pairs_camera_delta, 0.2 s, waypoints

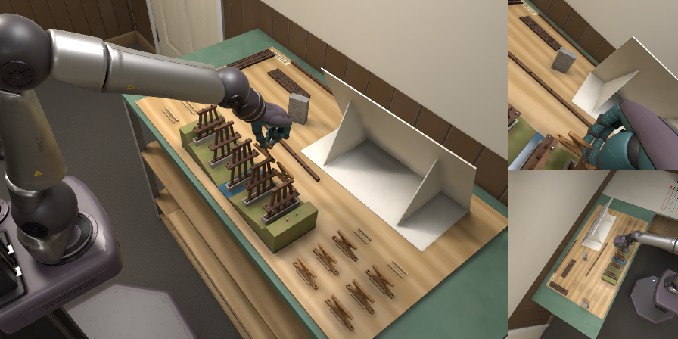R 29 -66 979, -2 69 72, 78 -44 44, 1, tips 15 39 125, 22 56 125, 5 55 124, -10 40 66, -21 39 59. Base. Camera 861, 0 -67 -74

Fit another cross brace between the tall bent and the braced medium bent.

position x=+0 y=+7 z=+8 rotation rx=+0.0 ry=+0.0 rz=-0.1 grip=-1 thumb thumb_x=+0 thumb_y=+11 thumb_z=-3 index index_x=-1 index_y=-6 index_z=-2 middle middle_x=-1 middle_y=-5 middle_z=-3 ring ring_x=+0 ring_y=+0 ring_z=+0 little little_x=+0 little_y=+0 little_z=+0
